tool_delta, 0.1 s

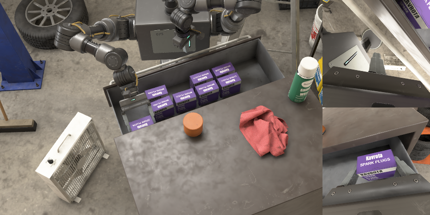R -192 1405 789, 29 54 -79, -94 0 -34, 93. L 2 1433 1195, 7 100 4, -63 7 -77, 0. Camera 2869, -7 85 52, 100 8 0

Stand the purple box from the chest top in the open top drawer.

R467500521500500500490 L500500500
